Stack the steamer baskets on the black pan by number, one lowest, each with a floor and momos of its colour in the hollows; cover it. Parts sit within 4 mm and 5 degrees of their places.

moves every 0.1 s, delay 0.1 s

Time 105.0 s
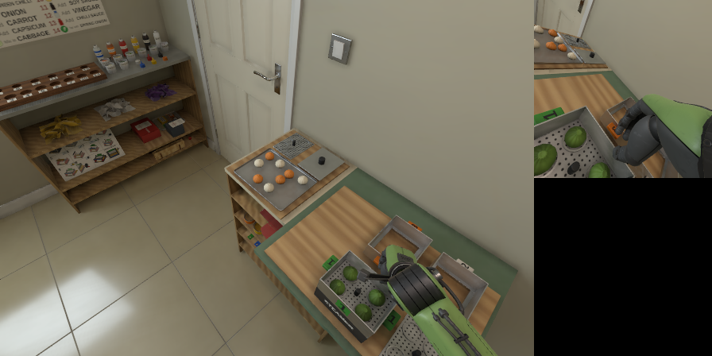C548 R575663316504600502545496589018t515530625i524564626m507563626r490540566e593619225

B550497431
B545497437
B537498449
R500499499500500500500 B526499463
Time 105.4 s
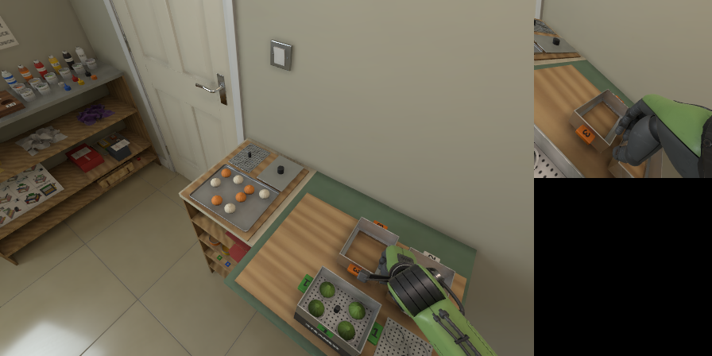C548 R575664316504600502545496589018t515530625i524564626m507563626r490540566e593618225

B515499480
R499499498 B505499490
R499499499 B500499484
B498499467
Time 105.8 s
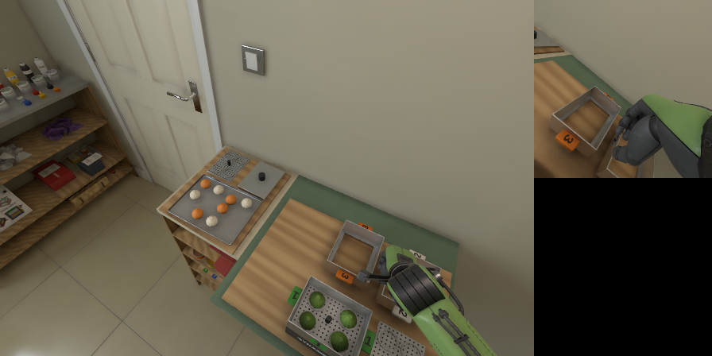C548 R574664316504600502545496589018t515530625i524564626m507563626r490540566e593619224

R501500499 B499500449
B499500437
R501500499 B500500432
B499500433
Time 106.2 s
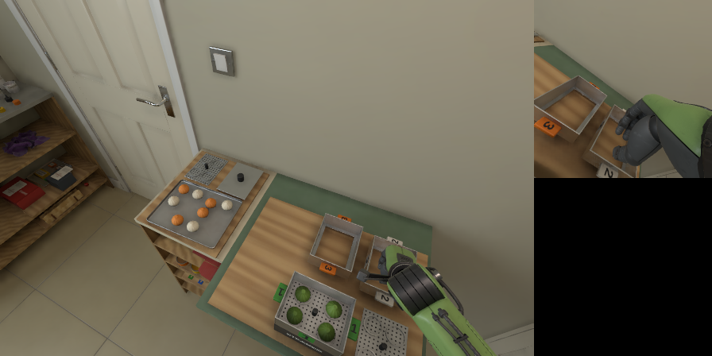C548 R574664316504600502545496589018t515530625i524564626m507563626r490540566e593619225

B499500441
B499500454
B500500470
R499500501
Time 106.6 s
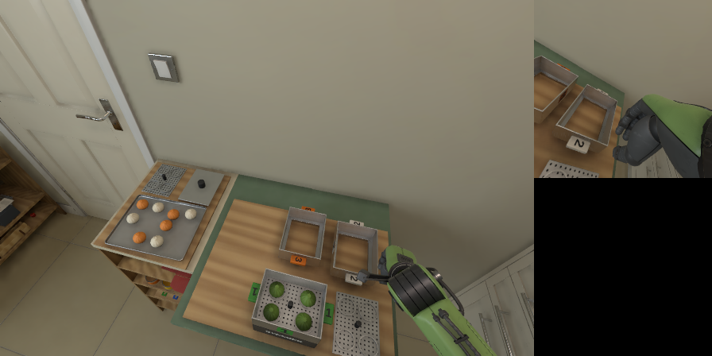C548 R574663316504600502545496589018t515530625i524564626m507563626r490540566e593619225

R498500502
hold
hold
hold
